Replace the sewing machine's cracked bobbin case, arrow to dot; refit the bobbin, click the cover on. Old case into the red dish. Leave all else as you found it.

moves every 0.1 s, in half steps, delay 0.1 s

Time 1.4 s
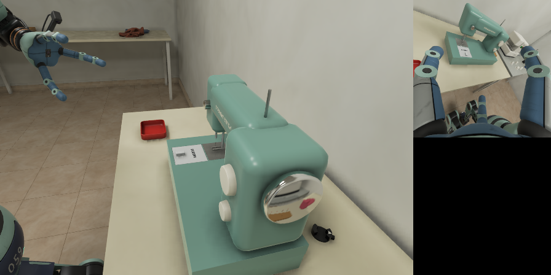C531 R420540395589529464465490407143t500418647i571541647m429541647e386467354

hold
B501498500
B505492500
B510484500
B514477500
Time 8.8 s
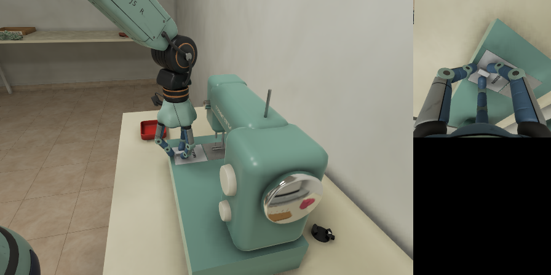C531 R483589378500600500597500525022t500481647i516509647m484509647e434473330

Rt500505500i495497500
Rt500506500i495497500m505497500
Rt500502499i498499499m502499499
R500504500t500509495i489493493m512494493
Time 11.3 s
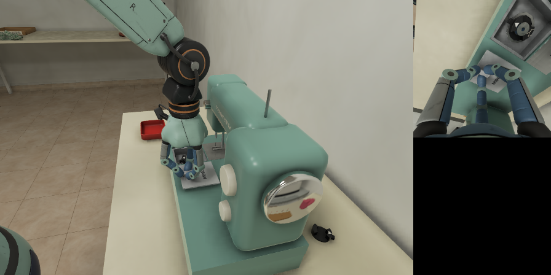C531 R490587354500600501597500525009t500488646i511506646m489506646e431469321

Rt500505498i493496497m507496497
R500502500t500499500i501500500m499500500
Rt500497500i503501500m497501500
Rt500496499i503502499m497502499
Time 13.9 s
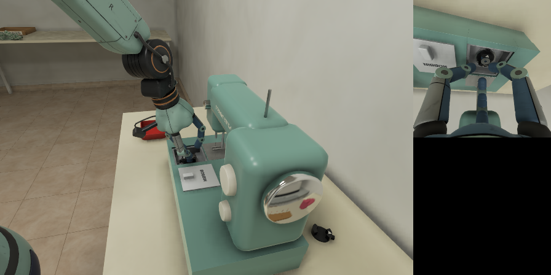C531 R490586379530594518499481598028t500478646i519511646m481511647e426468323

hold
R500500500
hold
R500502500
R504510503
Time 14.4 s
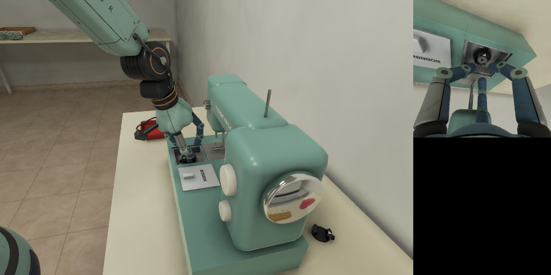C531 R490587380531593520491482598028t500478646i519511646m481511647e426468323

R505520504
R505524504
R501524502
R500520500
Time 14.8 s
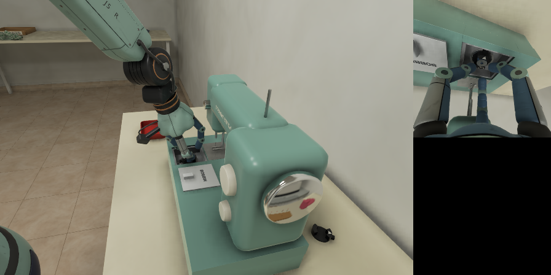C531 R491590381531593520491482598028t500478646i519511646m481511647e429469325

R500514500t500505500i496498500m504497500
hold
R499502498t500505500m504497500
R499502498t500501499m502499499
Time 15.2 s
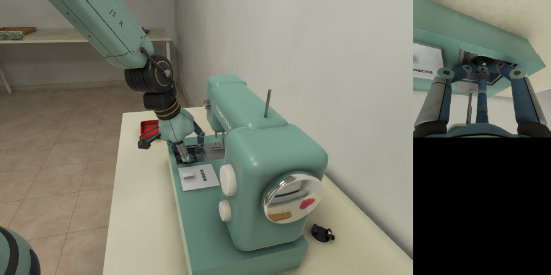C531 R491593381531593520491482598023t500481647i517510647m483509647e430470327

Rt500504498i495495497m505497497
Ri494494496m505497497
Rt500505498i494494496m505497497
R500498500t500505498m503498499
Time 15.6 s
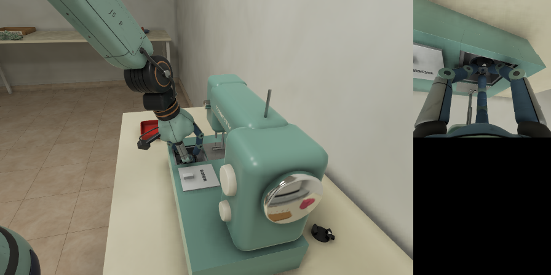C531 R491594381531593520491482598018t500482646i516511646m488507645e430470327

R500486500i495494498
R499472503
R495460507
R490456515501500502500
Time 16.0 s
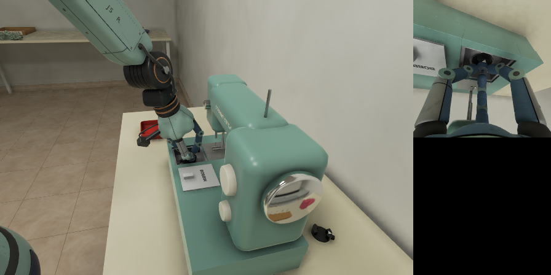C531 R491590381531593520491482598015t500482646i515511646m491505644e429469325

R476468536t500504499i498495498m498501501
R463486554t500503499i499495498m497502501
R461500555
R467506545
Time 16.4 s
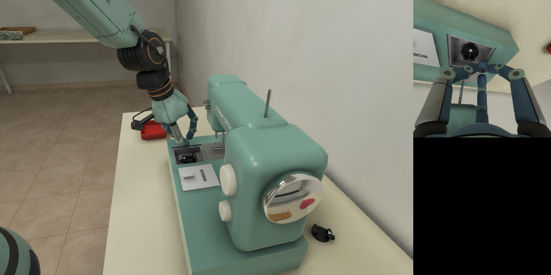C531 R486584388531593520491482598017t500482647i516510646m490506644e425468324

R480514526
R490522512502500499500
R497518504
R500510500t500502499i497497499
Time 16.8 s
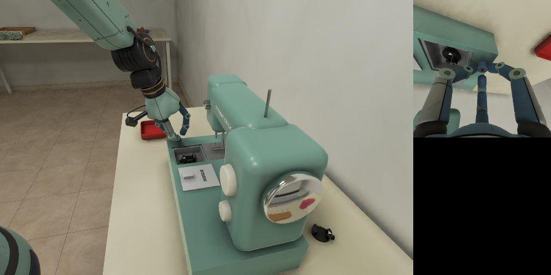C531 R481587395531593520491481598018t500482647i517510646m488507645e426469328

Rt500501500i499499500
Rt500499500i501501500m499501500
R500500500t500497500i503501500m497502500
Rt500496500i504502500m496502500
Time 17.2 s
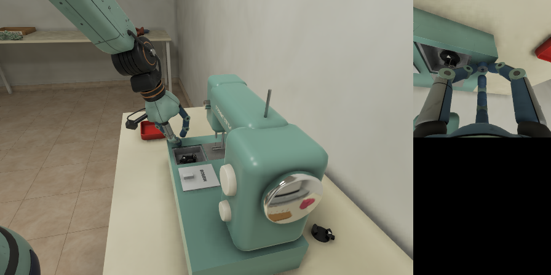C531 R481588395531593521491481598019t500482647i517511647m488507645e426469329

Rt500496500
Ri502501500
Rt500497500
hold
hold
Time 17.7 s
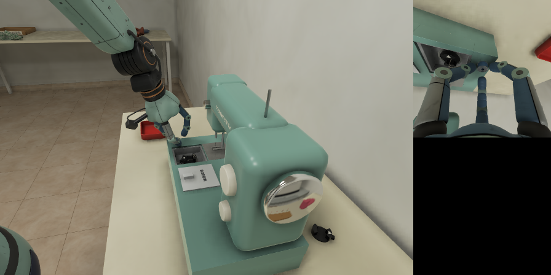C531 R481588395531593521491481598027t500477646i521512646m484509645e426469329

hold
R500482500t500503501i496497500m501500502
R502468495497504504500
R507476478493516513500t500504500
R512496462488528524500t500505500i496498500m502499501
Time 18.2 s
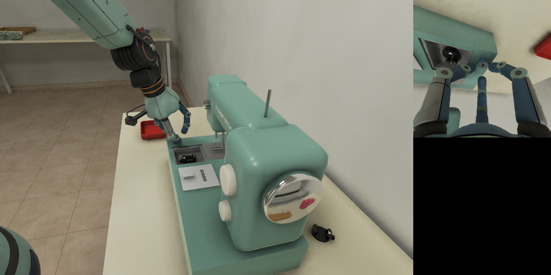C531 R481584394531593520493482598025t500479647i518511647m484509646e425468327

R515508451486534533500t500506498i493496497m507496497
R515512447485536535500t500502500i498499500m501499500
R513512452488532533500t500505498i493496497m507496497
R511510465492522527500t500499501i501501502m497501502
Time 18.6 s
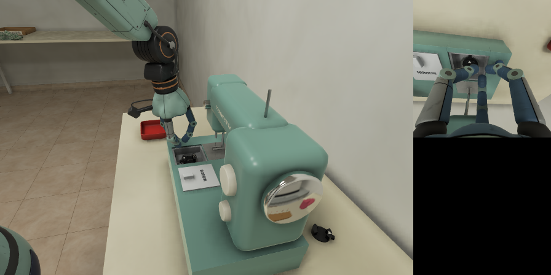C531 R483585384512599505519493598013t500485646i513507645m489507645e429470328

R505506479494512514500m497501501
Ri503502502
R500500500
hold
